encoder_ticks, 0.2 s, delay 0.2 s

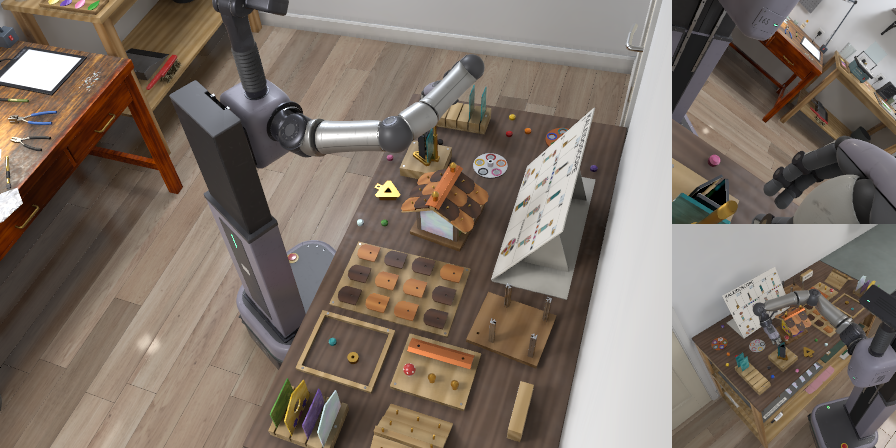R joints 126 63 56 79 -36 -100 -90, 430 -280 187, -12 0 -99, -29 96 4, 14, tips 13 26 105, 20 52 105, 5 53 105, -8 33 55. Torso joints 737. Base. Camera -558 -1381 1527, 31 56 -77, 78 -61 -13
3480,2767,2681,2950,1639,915,1028,14,13,26,105,20,52,105,5,53,105,-8,33,55,737,0,0,2048

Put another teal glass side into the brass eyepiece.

3571,2792,2642,3047,1597,1205,1429,14,13,26,105,20,52,105,5,53,105,-8,34,55,737,0,0,2048
